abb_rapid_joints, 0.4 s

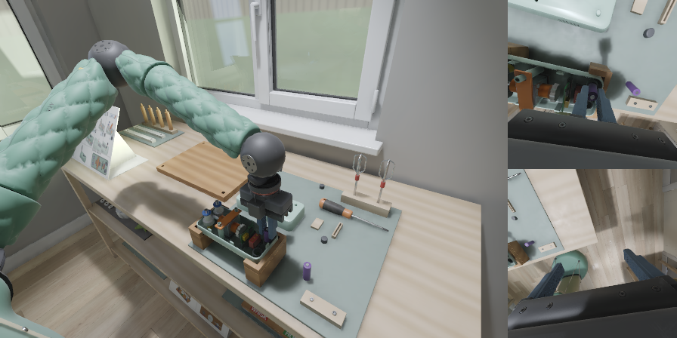R joints -3 118 22 115 -57 93 -148, 564 -478 317, 0 0 -100, 0 -100 0, 110. L joints 119 24 -109 120 111 -71 94, 572 -56 106, -1 -1 -100, 10 -99 1, 16. Torso joints 453. Base. Camera 263 -335 553, 60 59 -54, 67 -74 -7
T_ROB_R: MoveAbsJ [-3.0,117.8,21.7,115.3,-57.5,92.8,-147.7], vmax, fine, tool0;
T_ROB_R: g_MoveTo 110.0;
T_ROB_L: MoveAbsJ [119.1,23.8,-108.8,120.2,110.8,-71.2,94.4], vmax, fine, tool0;
T_ROB_L: g_MoveTo 16.3;
Set_torso [452.7];
Set_base [0.0,0.0,0.0];

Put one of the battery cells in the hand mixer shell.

T_ROB_L: MoveAbsJ [119.1,23.7,-108.8,120.1,110.8,-71.3,94.4], vmax, fine, tool0;
T_ROB_L: g_MoveTo 31.3;
